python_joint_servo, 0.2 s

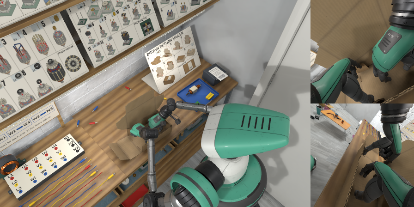R joints 49 30 -51 92 70 -66 -37, 499 -31 18, 2 0 -100, 21 98 0, 47, tips 15 16 124, 23 77 125, 7 78 125, -10 40 67, -21 39 59. L joints 29 15 -33 109 4 -83 31, 527 65 58, 7 -1 -100, -99 10 -7, 62, tips 19 6 123, 15 -98 126, 6 -44 74, -10 -40 66, -22 -39 59. Torso joints 236. Base. Camera -110 576 1410, 44 -43 -79, -69 -73 1
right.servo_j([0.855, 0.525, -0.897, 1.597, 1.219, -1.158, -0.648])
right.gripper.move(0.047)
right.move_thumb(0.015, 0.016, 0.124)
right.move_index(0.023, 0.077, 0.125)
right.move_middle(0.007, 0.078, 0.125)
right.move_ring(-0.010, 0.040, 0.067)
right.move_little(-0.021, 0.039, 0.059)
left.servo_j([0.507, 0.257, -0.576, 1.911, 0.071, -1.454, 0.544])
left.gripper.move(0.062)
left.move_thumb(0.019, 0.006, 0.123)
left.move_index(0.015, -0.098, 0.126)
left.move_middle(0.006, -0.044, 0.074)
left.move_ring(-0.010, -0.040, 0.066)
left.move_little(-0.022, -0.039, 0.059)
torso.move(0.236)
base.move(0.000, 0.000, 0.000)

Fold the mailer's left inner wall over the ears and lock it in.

right.servo_j([0.841, 0.525, -0.898, 1.590, 1.221, -1.142, -0.656])
right.gripper.move(0.032)
right.move_thumb(0.021, 0.022, 0.124)
right.move_index(0.023, 0.076, 0.126)
right.move_little(-0.021, 0.039, 0.060)
left.servo_j([0.509, 0.256, -0.576, 1.910, 0.071, -1.454, 0.545])
left.gripper.move(0.063)
left.move_thumb(0.019, 0.007, 0.123)
left.move_index(0.015, -0.097, 0.126)
left.move_ring(-0.010, -0.041, 0.066)
